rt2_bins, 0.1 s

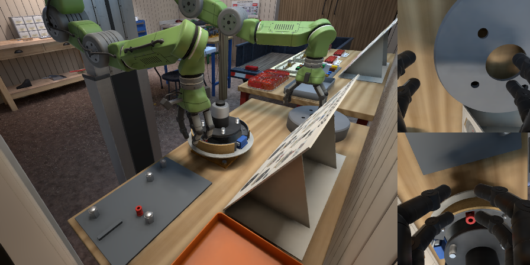R 481 -144 118, 0 0 -100, -97 26 0, 25, tips 19 -22 147, 18 20 147, -18 21 147, -18 -21 147. L 651 317 81, 0 0 -100, 100 -3 0, 110, tips 19 63 147, 18 -63 146, -18 -63 146, -18 63 146. Base. Camera 827 -533 450, -55 65 -53, 78 63 -5

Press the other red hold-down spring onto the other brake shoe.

0 127 111 123 129 127 95 199 128 128 128 128 128 128 128 128 128 128 128 128 128 128 128 128 128 128 34 128 128 128 128 128 128 128 128 128 128 128 128 128 128 128
